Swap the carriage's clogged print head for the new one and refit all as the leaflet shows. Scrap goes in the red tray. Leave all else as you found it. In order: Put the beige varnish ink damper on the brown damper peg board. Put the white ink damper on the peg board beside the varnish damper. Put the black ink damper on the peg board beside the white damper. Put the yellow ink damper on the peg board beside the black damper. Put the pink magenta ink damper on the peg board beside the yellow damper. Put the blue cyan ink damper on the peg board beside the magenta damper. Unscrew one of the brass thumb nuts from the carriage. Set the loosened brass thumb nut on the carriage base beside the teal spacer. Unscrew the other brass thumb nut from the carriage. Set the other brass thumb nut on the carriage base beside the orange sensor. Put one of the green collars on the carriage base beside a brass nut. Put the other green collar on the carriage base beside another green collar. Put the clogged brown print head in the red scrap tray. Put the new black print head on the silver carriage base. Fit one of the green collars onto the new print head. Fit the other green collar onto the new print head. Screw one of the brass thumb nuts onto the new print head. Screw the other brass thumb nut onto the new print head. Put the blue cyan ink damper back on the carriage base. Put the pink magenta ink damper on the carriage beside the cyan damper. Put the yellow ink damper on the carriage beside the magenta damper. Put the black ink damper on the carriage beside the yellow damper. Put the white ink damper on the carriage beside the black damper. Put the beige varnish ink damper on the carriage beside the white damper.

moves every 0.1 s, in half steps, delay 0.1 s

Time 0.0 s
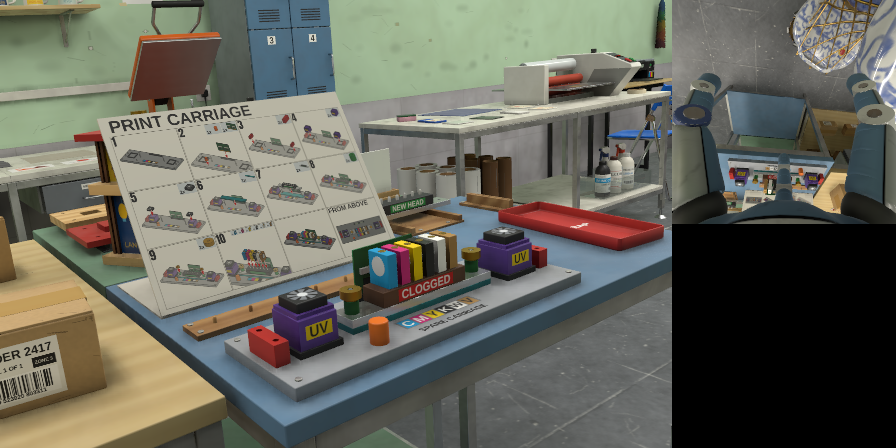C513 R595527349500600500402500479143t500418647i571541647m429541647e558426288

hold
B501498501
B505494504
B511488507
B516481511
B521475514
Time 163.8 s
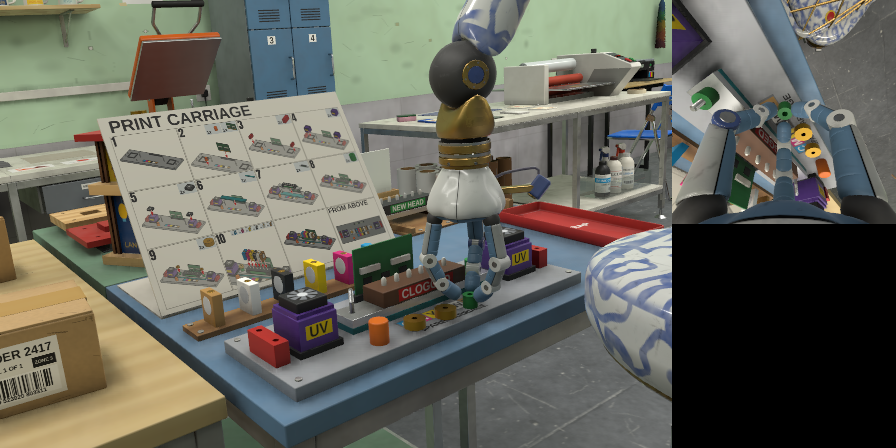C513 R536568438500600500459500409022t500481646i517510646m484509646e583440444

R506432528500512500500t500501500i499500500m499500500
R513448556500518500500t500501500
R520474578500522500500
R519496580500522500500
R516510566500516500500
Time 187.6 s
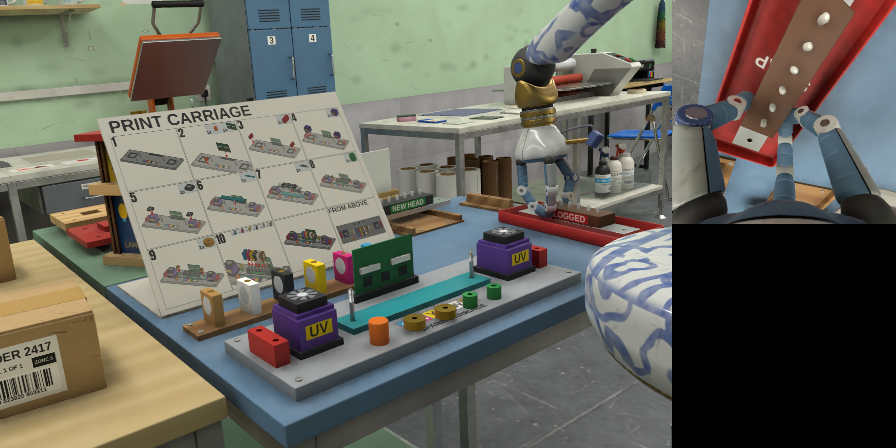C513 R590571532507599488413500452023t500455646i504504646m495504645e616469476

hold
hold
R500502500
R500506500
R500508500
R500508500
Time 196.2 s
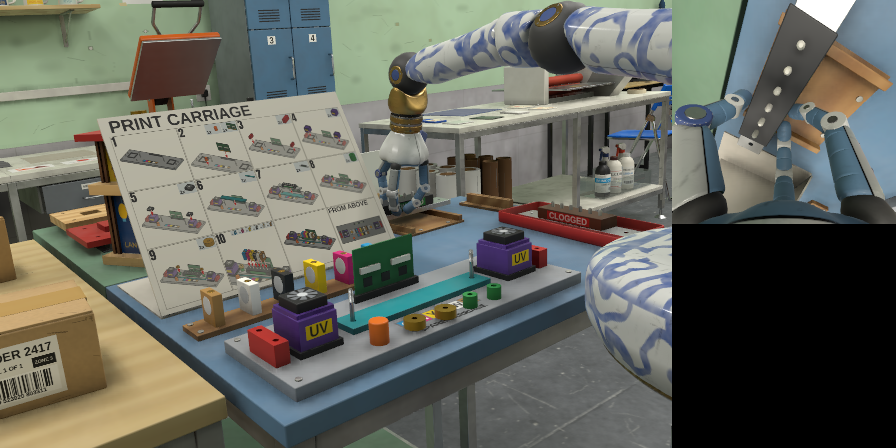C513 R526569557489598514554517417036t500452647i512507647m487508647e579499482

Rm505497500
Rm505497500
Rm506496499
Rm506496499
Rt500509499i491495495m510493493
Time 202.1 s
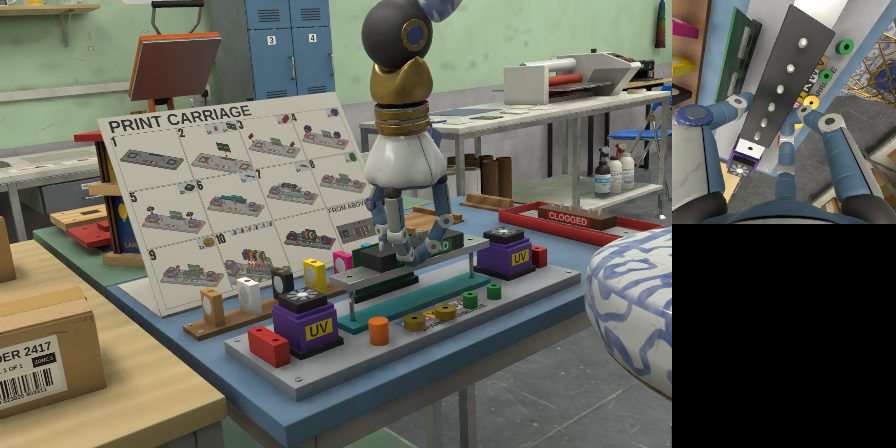C513 R519557436502599512552509415024t500456645i506506644m497506646e578443444

R502510501
R500508500
R500508500
R500508500
R501508498
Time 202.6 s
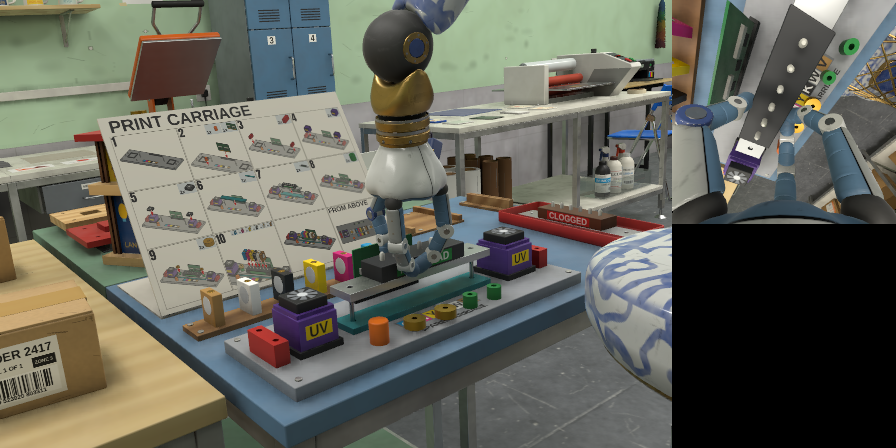C513 R519560436502599512552509415024t500456645i506506644m497506646e576444445

R501508498
R500510500
R500510500
R500508500
R500508500
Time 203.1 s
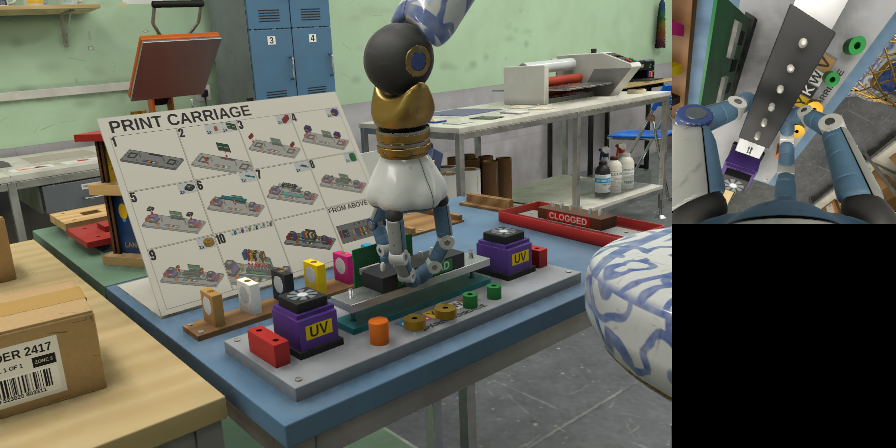C513 R519563436502599512552509415024t500456645i506506644m497506646e574446446

R500508500
R500508500
R502510501
R502510501
R500508500
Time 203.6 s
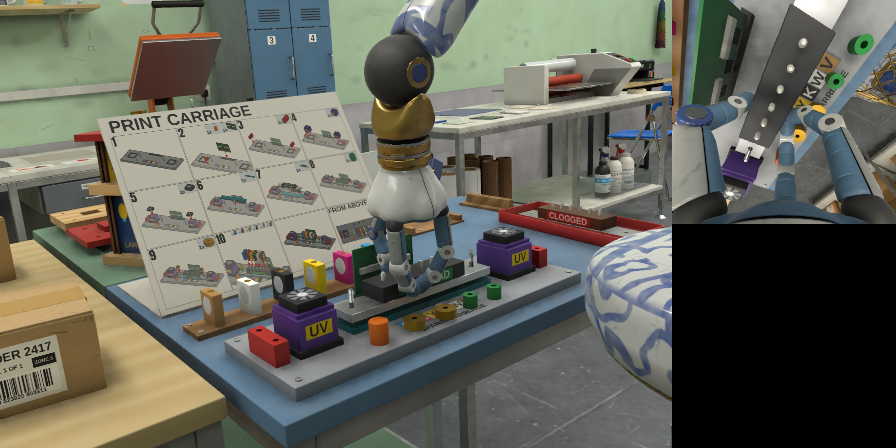C513 R519567436502599512552509415024t500456645i506506644m497506646e572447447

R501506498
R501504498
hold
R500504500
hold
R500498500
hold
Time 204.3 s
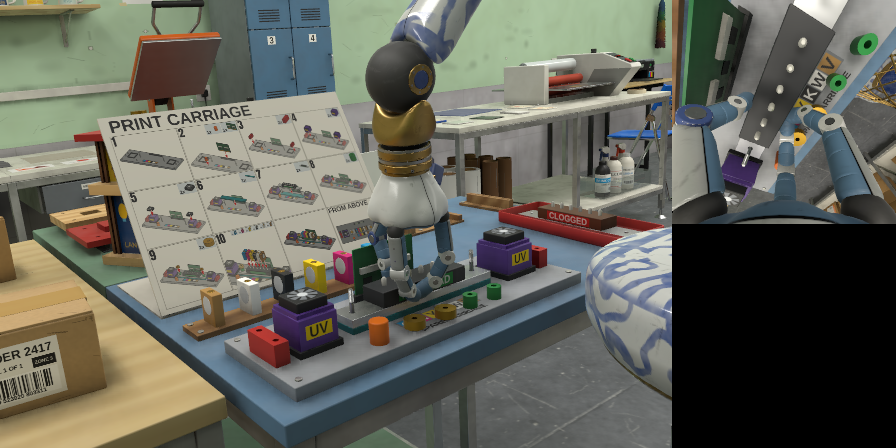C513 R519567436502599512552509415024t500456645i506506644m497506646e571447447

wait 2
R500498500
hold
Rm536474454
Ri465477459
Rt500538486i467477462m534475457
R500502500t500519496i483487485m518485483
R503504499500502500500t500499500i503500500m497500500
R503506499i505501500m495501500
R501506498500500500500t500499500i505501500m494501500
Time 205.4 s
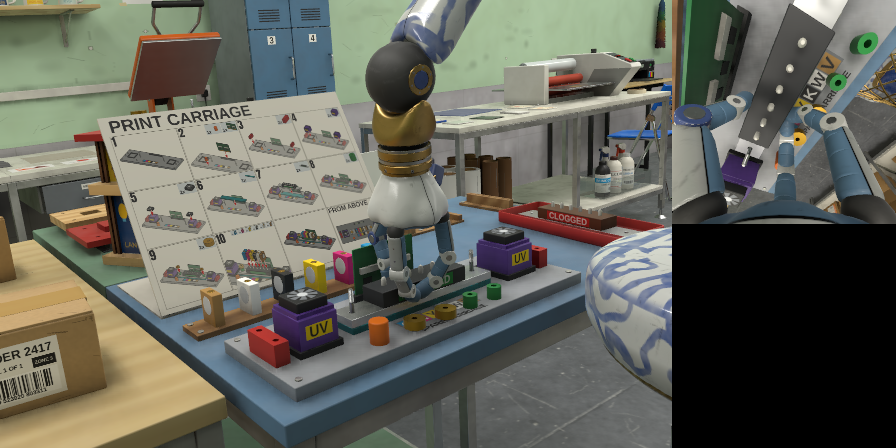C513 R519568436502599512552509415029t500453645i509506644m495507645e571448447

Rt500499500i504501500
Rt500498500i503501501m496501501
Rt500492500i513507501m486506501
Rt500485501i522512502m476511501
R502486501t500483501i528516502m471514501
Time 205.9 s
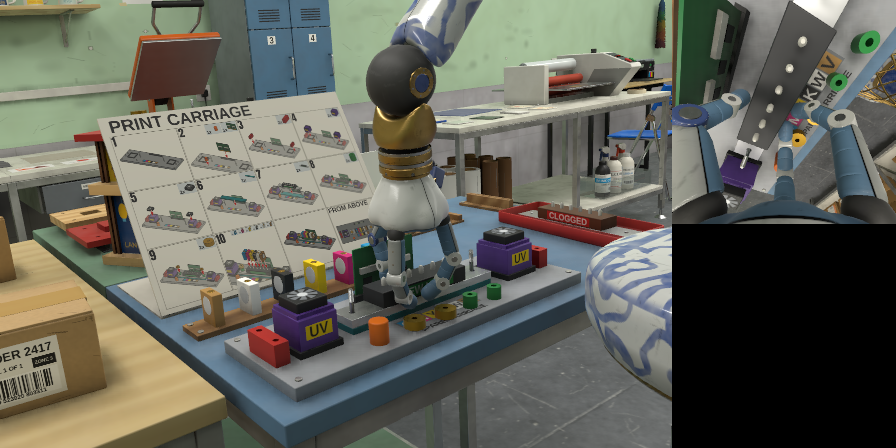C513 R519568436502599512552509415055t500444646i523513645m480513646e571448447

R501466503t500488500i523513501m474513500
R512450502498512499500t500495500
R528444504496534500500t500503501i502501500m496502500
R545456506492562503500t500514500i491495500m510494500
R557480507490586505500t500519500i490494500m510494500
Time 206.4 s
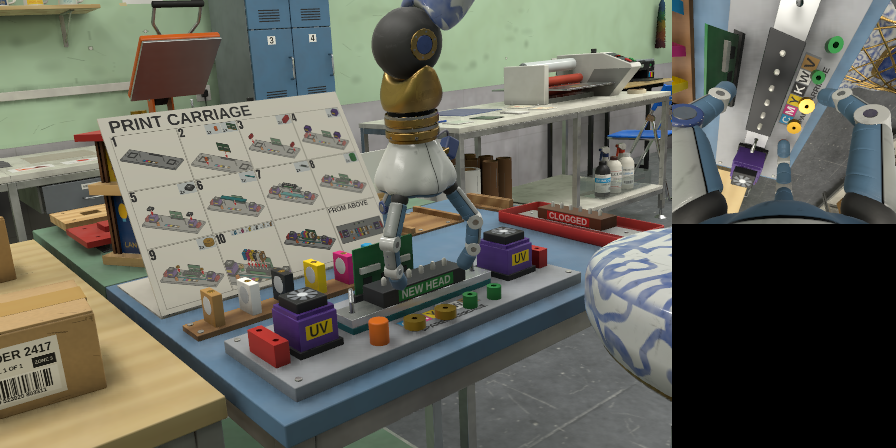C513 R523558437503599510537508407093t500436647i543524647m457524647e578442444

R557506507489596507500t500515500i489494500m511494500
R554528505491598507500t500511500i489494500m511494500
R539538504493576506500t500511500i489494500m511494500
R520536503497540503500t500512500i489494500m511494500
R506528500498514499500t500512500i495497500m505497500
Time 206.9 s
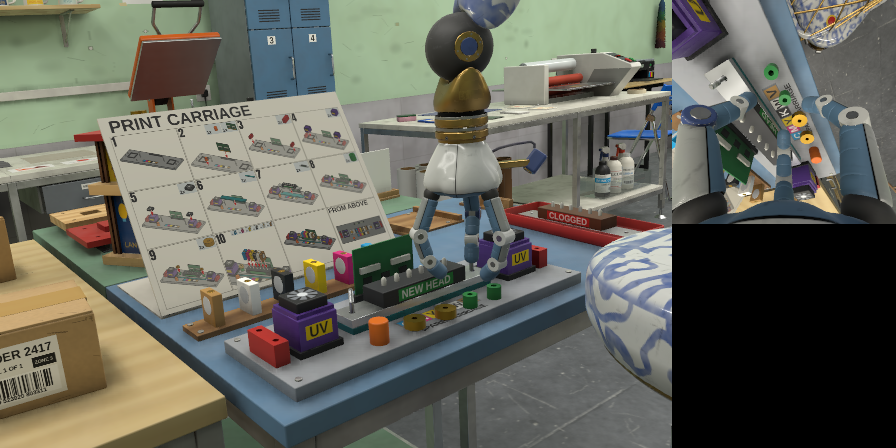C513 R536563438500600501461501408051t500459647i526515647m475514647e586436438

R500516500t500512500i495497500m505497500
R498506499t500512500
R500502500t500505498i491495497m509495497
Rt500516493i477487488m522487488
Rt500502499i498499499m502499499
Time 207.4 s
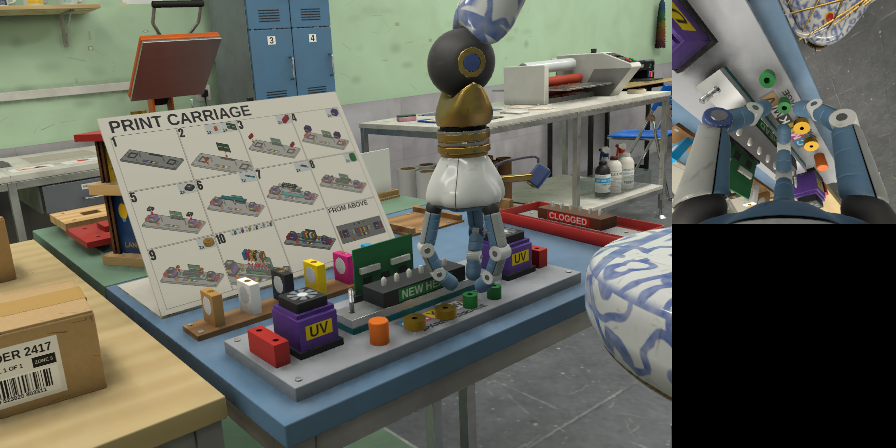C513 R536566438501600500458500409016t500479644i511507643m489506643e583438440

Rt500508498i493496497m507496497
Rt500495504i512507506m488507506
Rm490506504
hold
Ri504502501
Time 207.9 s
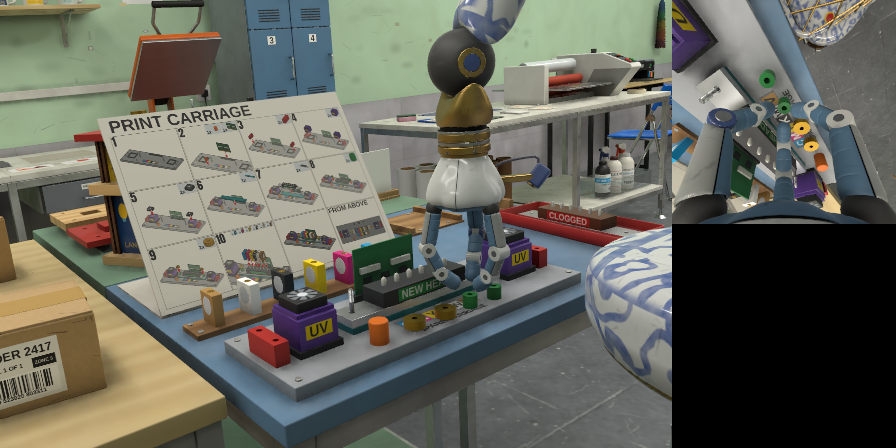C513 R536566438501600500458500409026t500478647i518510647m482510646e583438440

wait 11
R500502500
hold
hold
R500500500
R502508501
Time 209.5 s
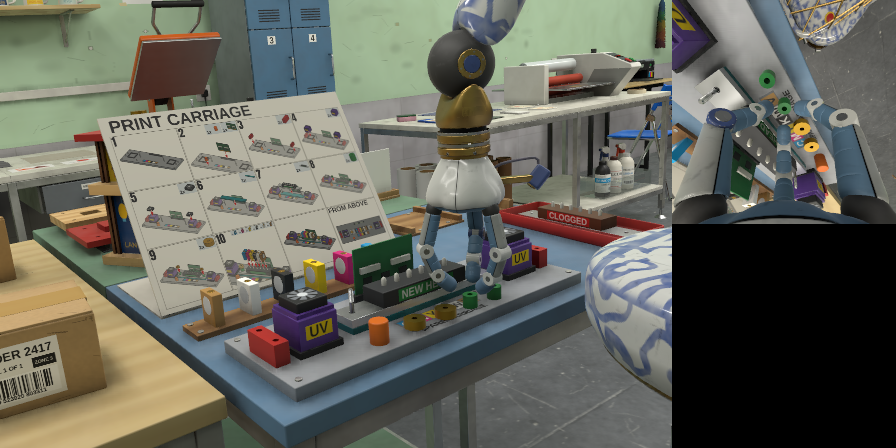C513 R536566438501600500458500409029t500478647i519511647m481511647e583438440

R503518499499500502500
R503520499
R502516501
R500510500
R500504500
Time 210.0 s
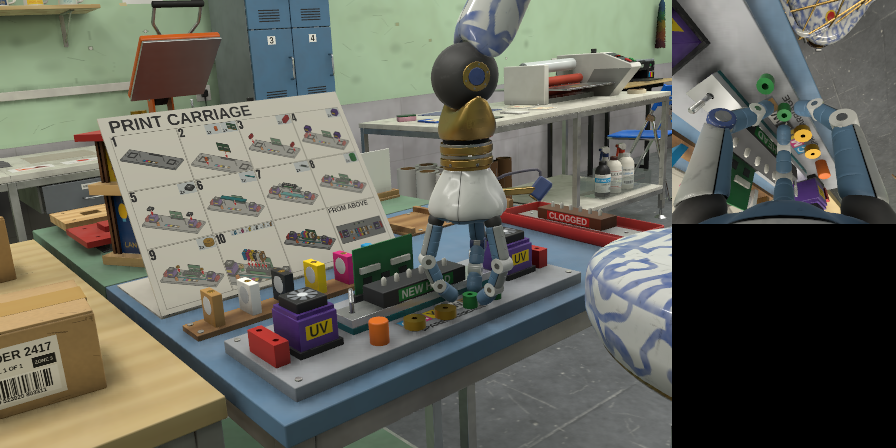C513 R536570438500600500458500409029t500478647i519511647m481511647e580440441

hold
hold
R500500500t500503500i497498500m502499500
Rt500506500i495497500m504498500
Rm504498500
Rt500506500i495497500m504498500
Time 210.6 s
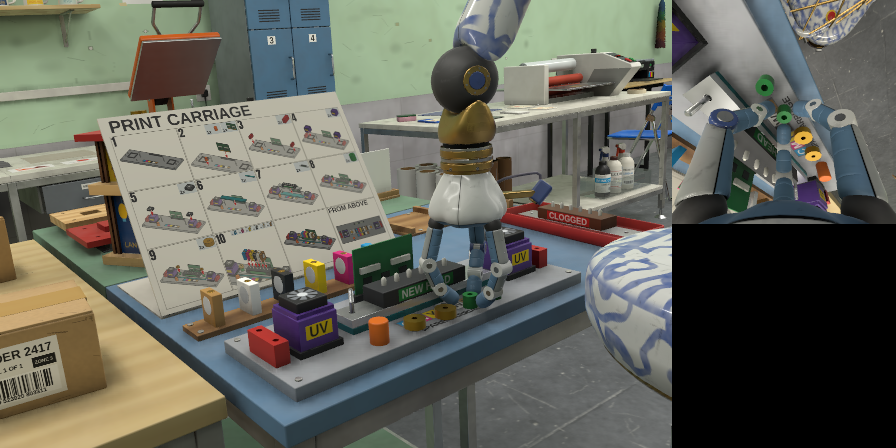C513 R536570438500600500458500409022t500482647i516509647m483510647e580440441

Rt500506500i495497500m504497500
Rt500506500i495497500m504497500
Rt500502499i498499499m501499499
Rt500506497i492495495m507496496
Rt500511494i486491491m514493492
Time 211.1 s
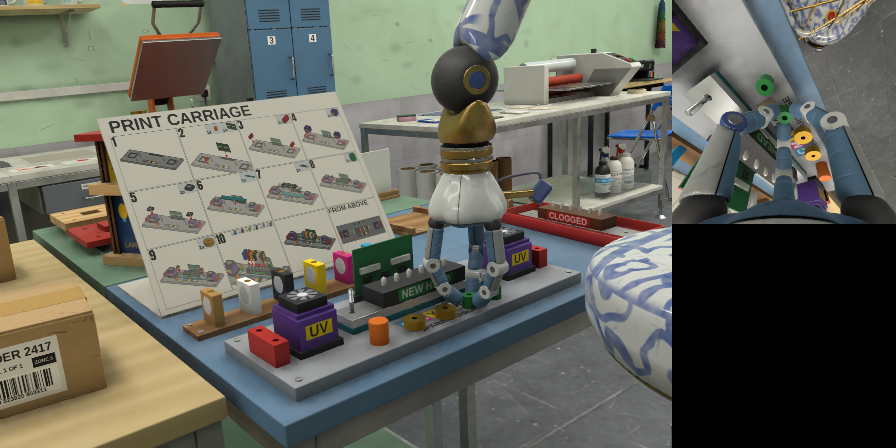C513 R536570438500600500458500409015t500486648i513508648m486508647e580440441

Rt500514492i482489488m517491490
Ri483489489
hold
hold
R500482500
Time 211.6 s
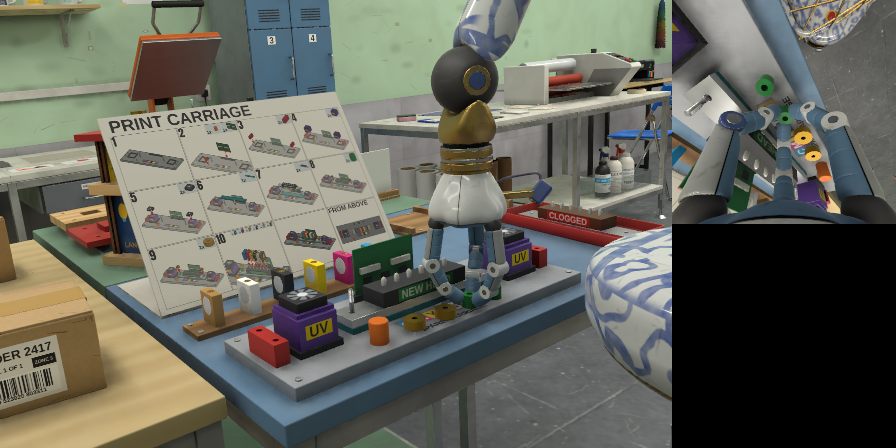C513 R536570438500600500458500409012t500488646i512507647m487507646e580440441

R498460499
R486438497500504500500
R465428491500508500500
R437442485500512500500
R414464478500516500500
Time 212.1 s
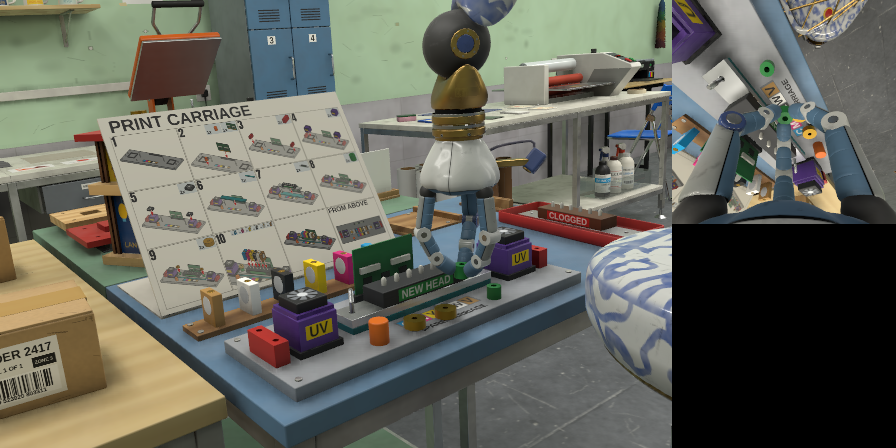C513 R531557437500600500455500411012t500488646i512507647m487507646e586435436

R402486476498516499500
R402498476498516499500
R410504479500516500500
R422508481502512501500
R446512486
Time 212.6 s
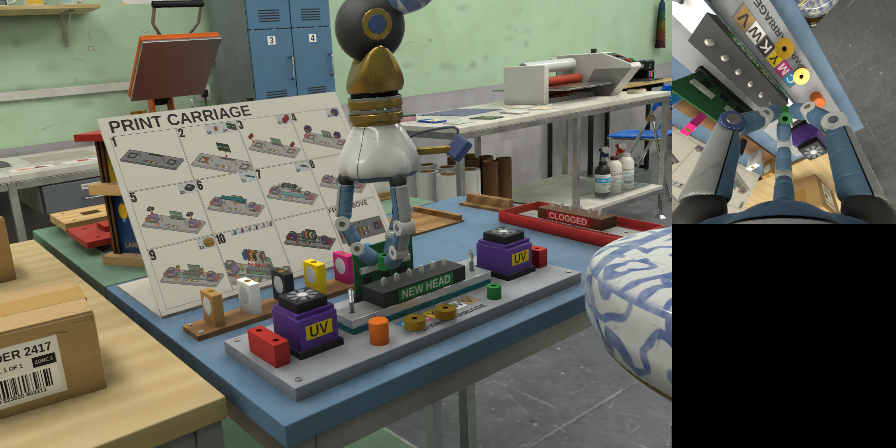C513 R509554431501600500443500418012t500488646i512507647m487507646e572442438

R469512492499502502500t500512494m516493491
R486508497499502502500
R496506499
hold
hold
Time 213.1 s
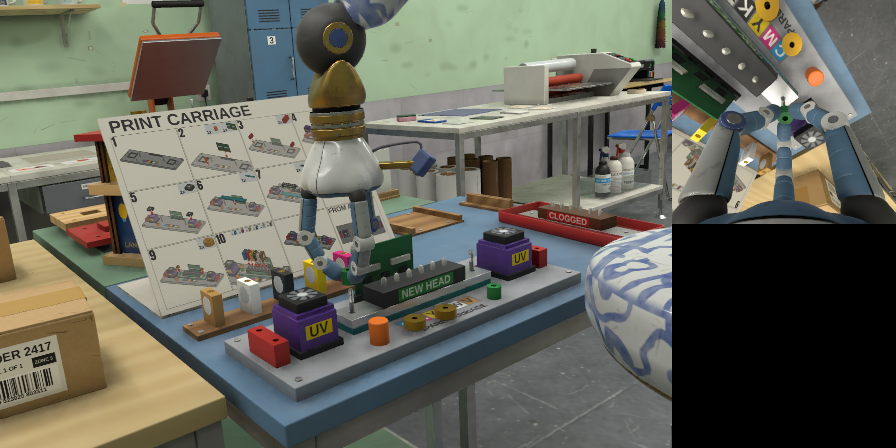C513 R500557429500600500441500420012t500488646i512507647m488508646e564446439

hold
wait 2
R499502502
R499506504498500495500
R499508504496500494500
R499510502497500497500
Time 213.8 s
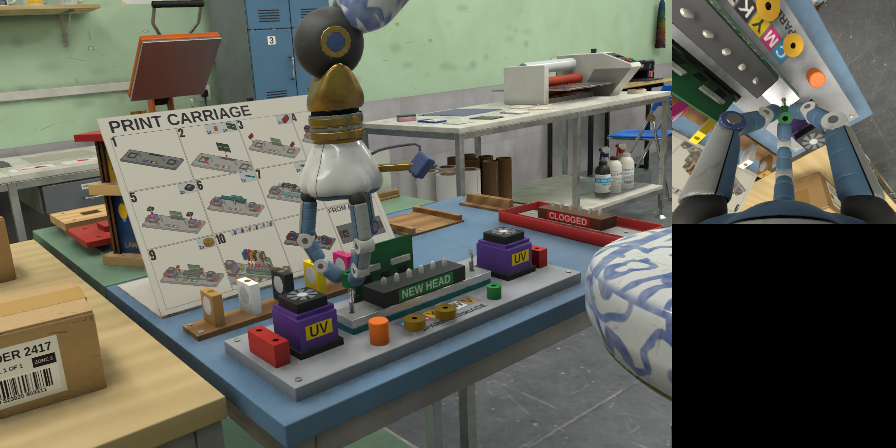C513 R500558429503600498441500419012t500488646i512507647m488508646e563448440

R500510500
R500510500
R500510500e497508507
R500510500
R500512500
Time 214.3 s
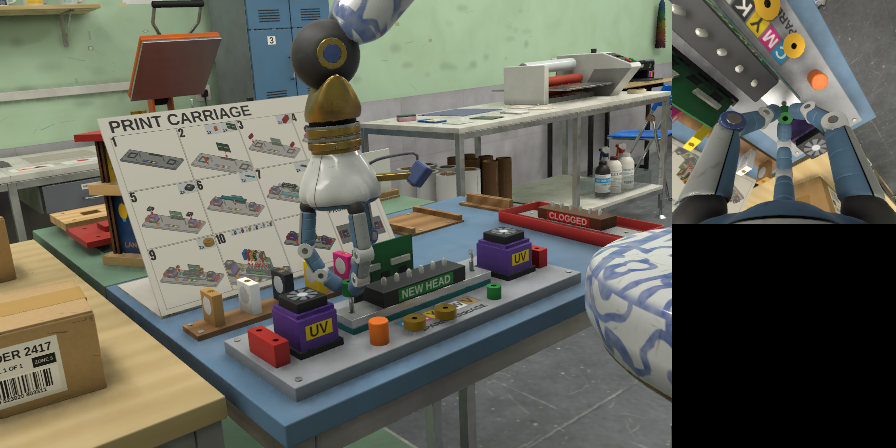C513 R500561429503600498441500419012t500488646i512507647m488508646e562450441

R500512500
R500512500
R502510501
R502510501
R500512500
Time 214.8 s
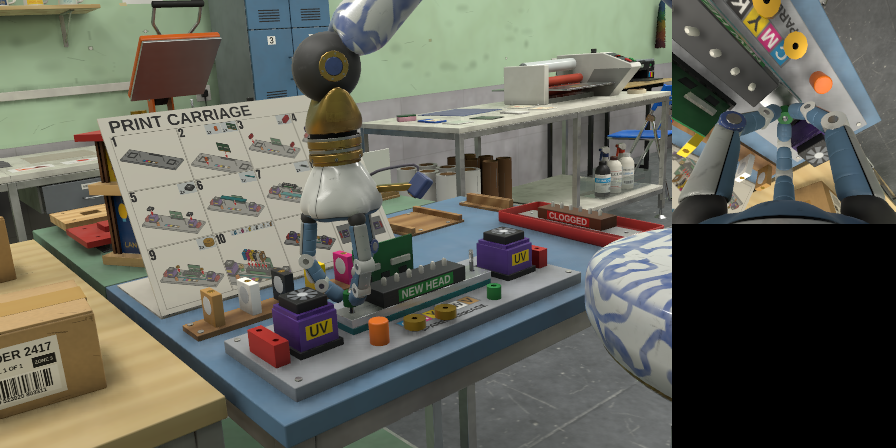C513 R500564430503600498441500419012t500488646i512507647m488508646e561451442

R500512500
R500510500
R500508500
hold
R500500500
Ri482489488m515493492
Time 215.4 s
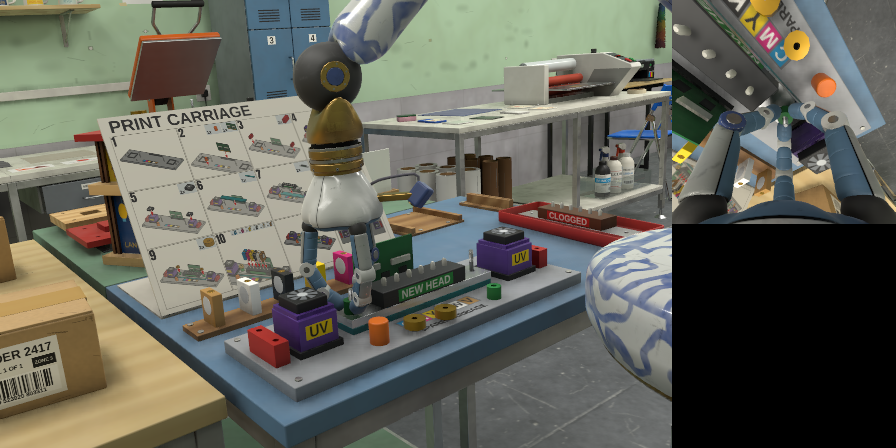C513 R500566430503600498441500419012t500488646i513507647m488507646e560452442

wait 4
Rt500507497i489493494m509496496
Rt500501499i498499499m502499499
Rt500499500i501500500m499500500
Rt500499500i501501500m499501500
Rt500498500i501501500m498501500
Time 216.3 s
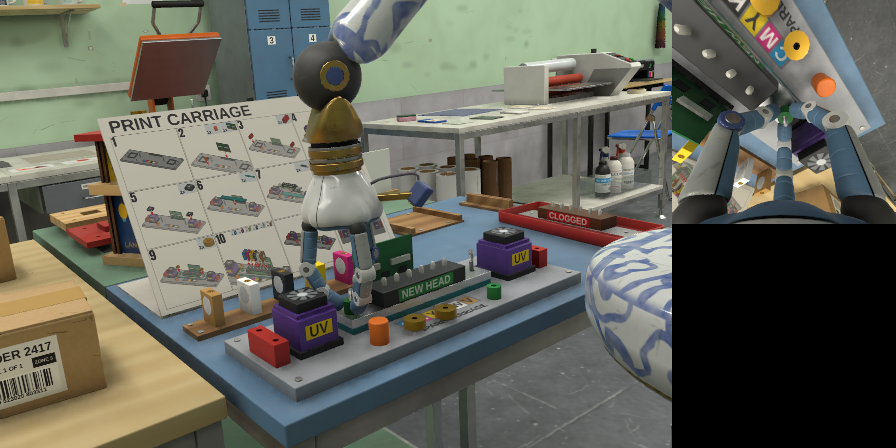C513 R500566430503600498441500419015t500486647i514508647m487508646e560452442

R500498500t500498500i502501500m498501500
R500482500t500497500i503501500m497502500
R504464501t500497500i502501500m498501500
R525452507500498500500t500497500
R552452515500496500500t500497500i501501500
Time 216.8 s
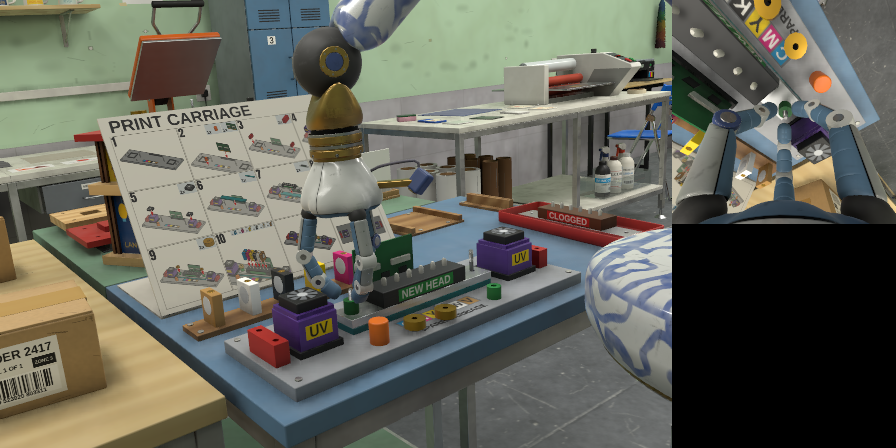C513 R502560430503600498441500419023t500482647i517509647m483510646e564448441

R576468525502492501500t500496500i502502500m498501501
R589486530502488501500
R595496532500484500500m498501500
R599498533499484502500
R599502531501484503500m499500500
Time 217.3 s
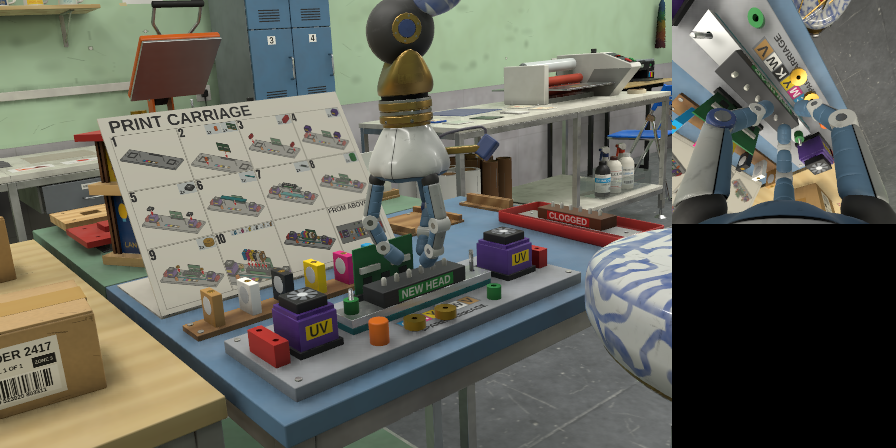C513 R523556437501600499450500414028t500478647i519511647m482511647e579439439

R596508530502486501500
R582522527501488498500
R564536522500492500500
R536538513500496500500
R513528505
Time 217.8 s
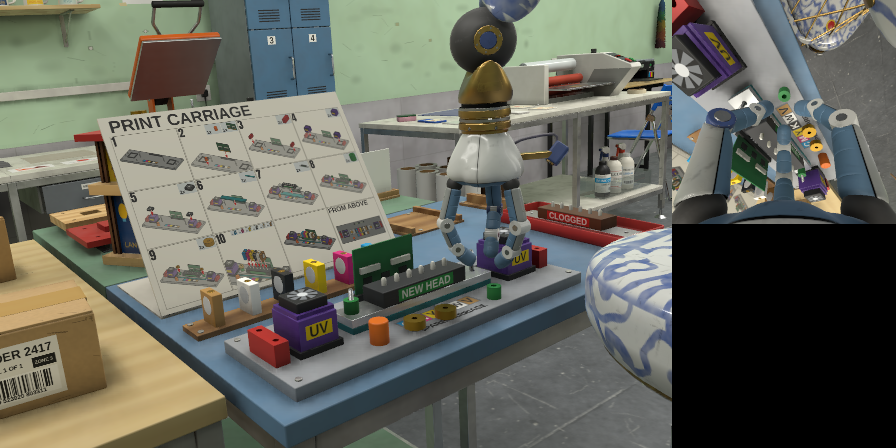C513 R545562444500600500459500409029t500478647i519511647m481511647e592434437

R500516500
R500510500
R500504500
hold
hold
hold
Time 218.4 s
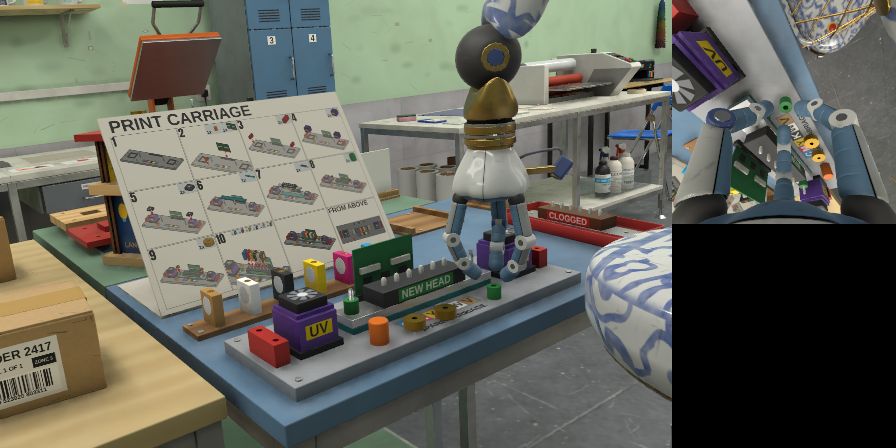C513 R545565444500600500459500409029t500478647i519511647m481511647e590436439

hold
R501510498
R501522496
R501524496
R501518498
R501510498
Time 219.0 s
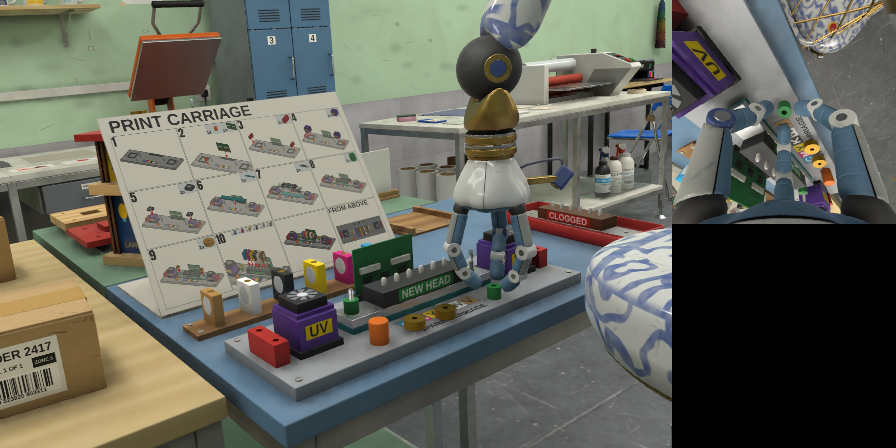C513 R545569443500600500459500409029t500478647i519511647m481511647e587438441

R501506498
hold
hold
Rt500503500i496498499m503498500
Rt500505500i495497499m504497500
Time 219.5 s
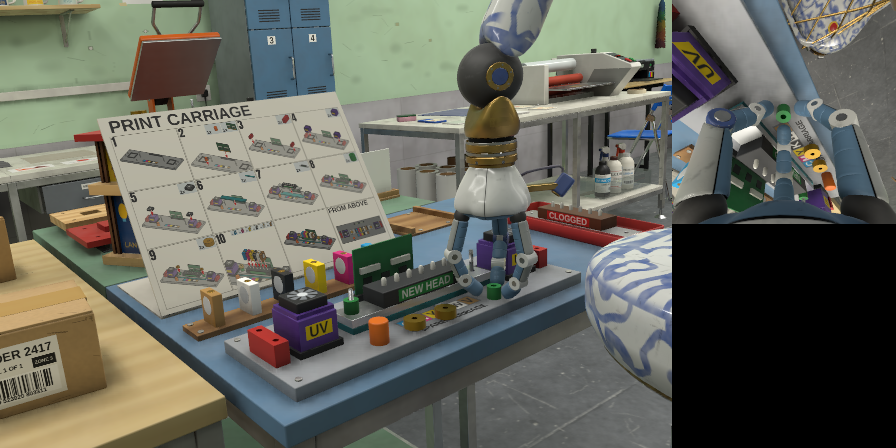C513 R545570443500600500459500409028t500478647i519511647m481511647e586438441

Rt500505500i495497500m505497500
Rt500505500i496497500m505497500
Rt500505500i496497500m505497500
Rt500505500i495497500m505497500
Rt500503499i496498498m504498498
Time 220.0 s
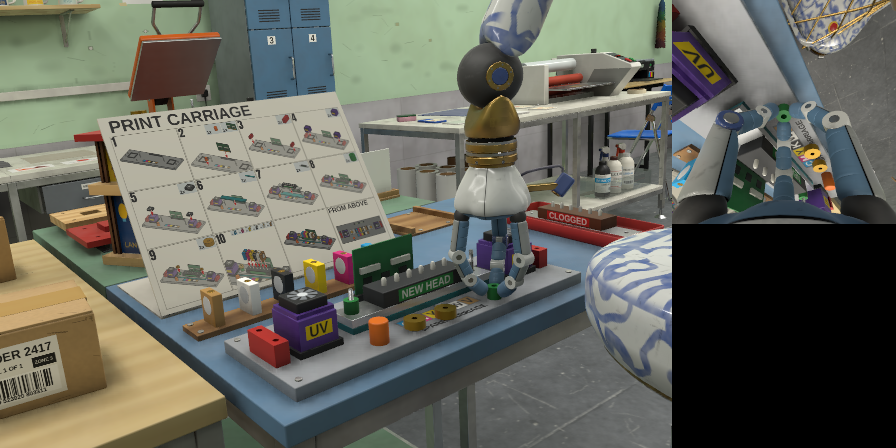C513 R545570443500600500459500409015t500485647i513508647m487507647e586438441

Rt500507496i490494494m510494494
Rt500512493i484491490m516491490
Rt500513493i484490490m516491490
hold
hold
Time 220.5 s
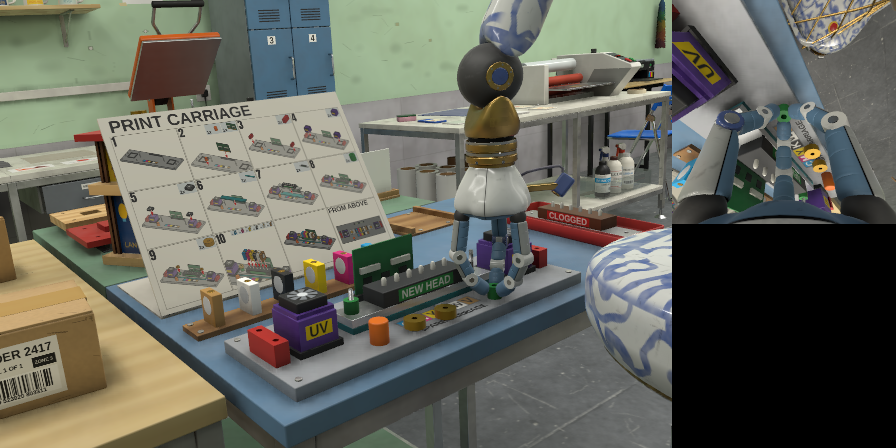C513 R545570443500600500459500409012t500486646i512507647m488507646e586438441

R500480500
R499458502500502500500
R497434514500510500500
R493422529500520500500
R486442553500526500500
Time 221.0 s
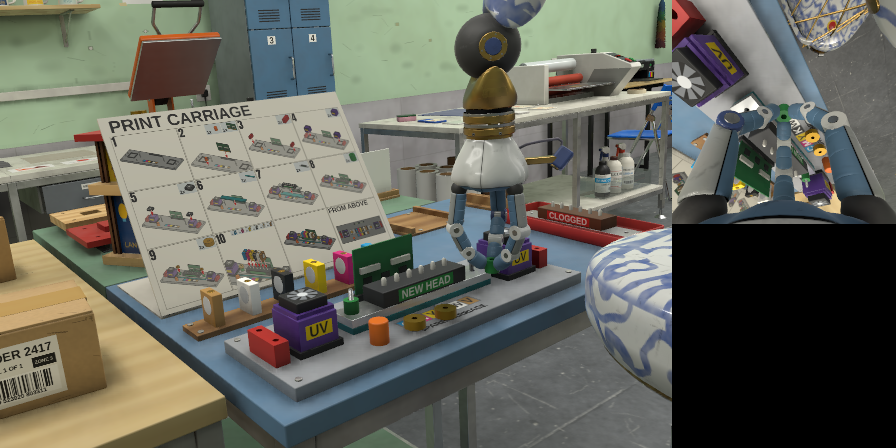C513 R544558446500600501452501412012t500486646i512507647m488507646e595433434

R481474568500526500500
R482502559498518499500
R491512535500508500500
R497510514
R499508504
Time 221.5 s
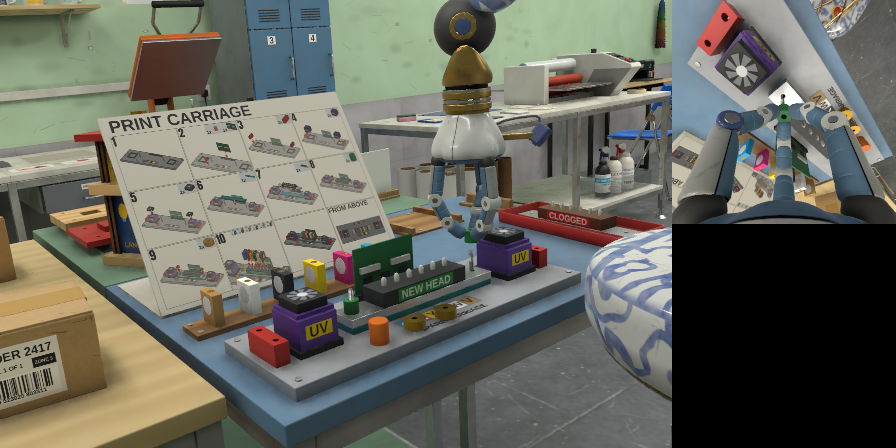C513 R541556458500600500441500419012t500486646i512507647m488507646e595435439

hold
hold
hold
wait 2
R500502500
R500506500499500497500
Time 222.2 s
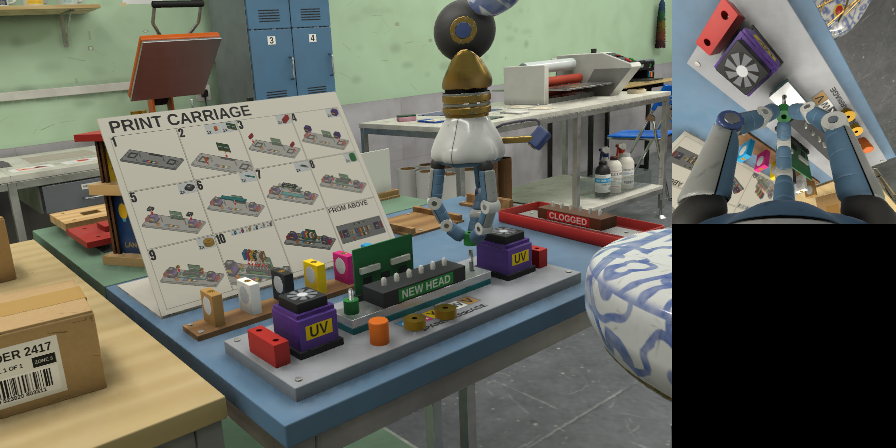C513 R541557458500600500441500419012t500486646i512507647m488507646e594436440

R500508500
R498510499
R500510500
R500510500
R500512500
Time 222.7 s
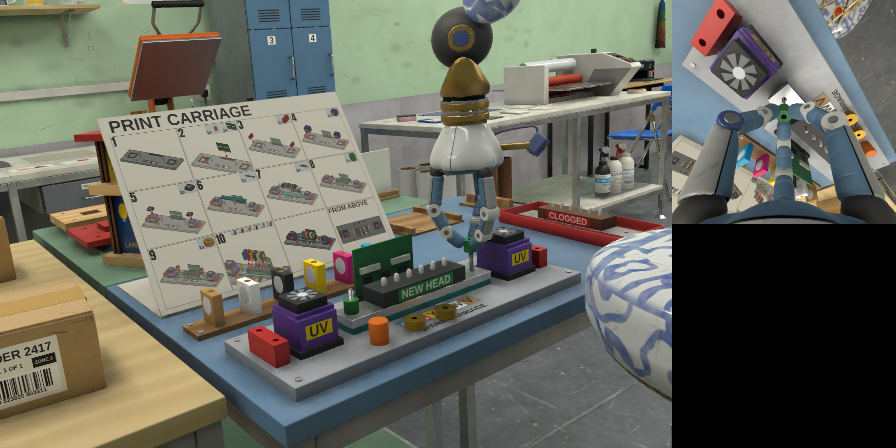C513 R541560458501600500441500419012t500486646i512507647m488507646e592437443

R500512500
R500512500
R500510500
R500510500
R500510500
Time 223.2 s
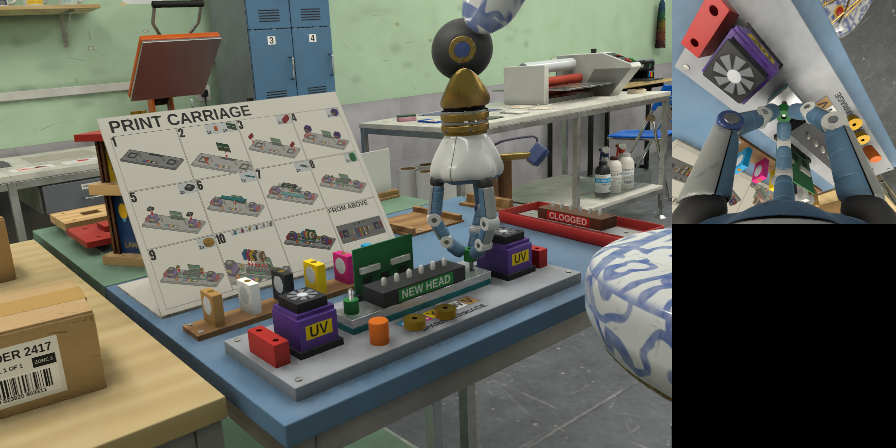C513 R540563458501600500441501419012t500486646i512507647m488507646e591438444

R500512500
R501512498
R500512500
R500510500
R500508500
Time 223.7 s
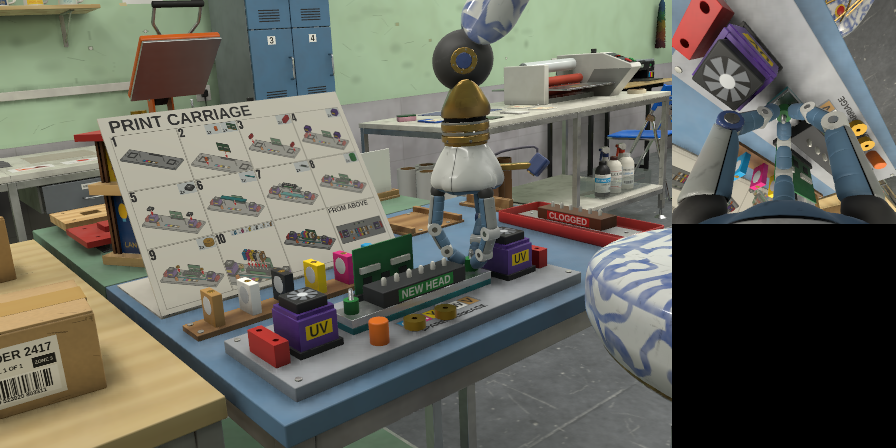C513 R540566458501600500441500419012t500486646i512507646m488507646e589440446

hold
R500500500
hold
R500500500
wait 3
R500500500500502500500t500507497i491494495m508495496
Rt500501500i499499500m501499500
Rt500499500i501500500m499500500
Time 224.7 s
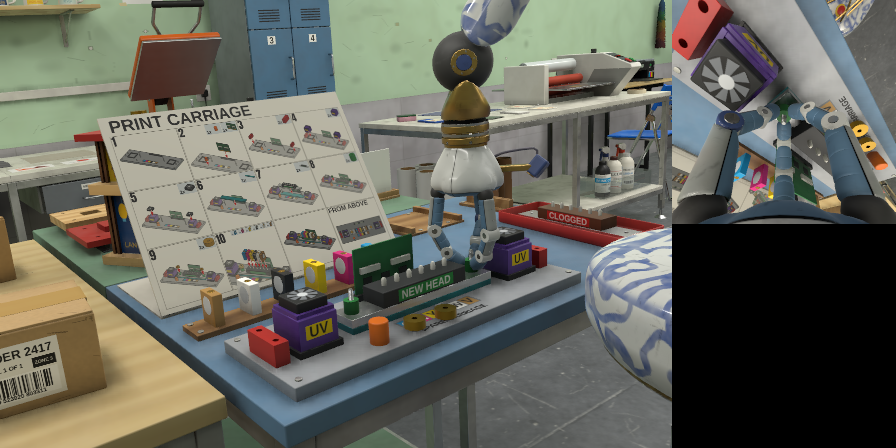C513 R540566458501600500441501420013t500486647i512507647m488507647e589440446

Rt500499500i501501500m499501500
Rt500498499i501501499m499501499
R500498500t500498499i502501499m498501499
R500480500t500497500i503502500m497502500
R498460495500498500500t500498500
R487452467500494500500
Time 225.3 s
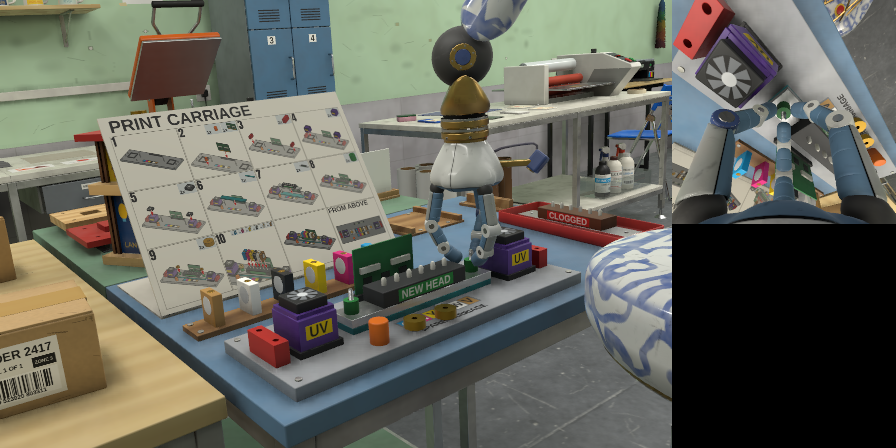C513 R540562457501600500441501419022t500481646i516510646m484509646e591438443

R471458436500488500500t500497500i503501500m497502500
R459478412500482500500t500494500i506503500m494503500
R453498403500480500500
R457522409499480502500
R465540423497482501500
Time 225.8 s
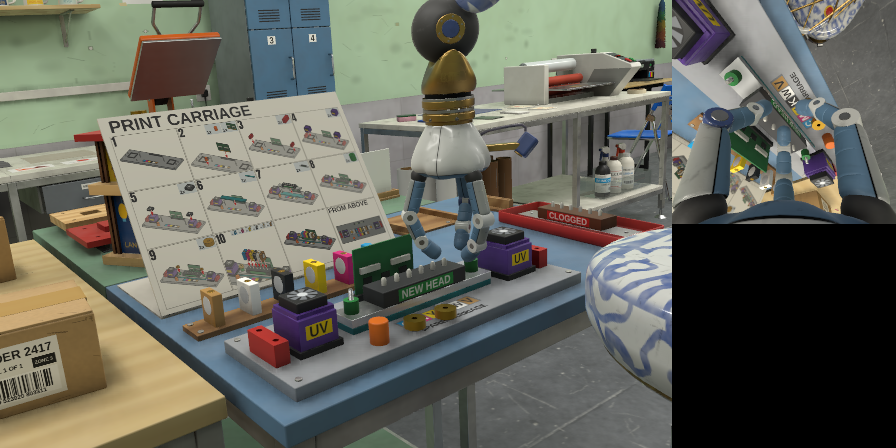C513 R531557438501600501452501412033t500476646i521512647m479512646e587435436

R481544454497488501500
R492536482
R500522496
R500512500500500500500
hold
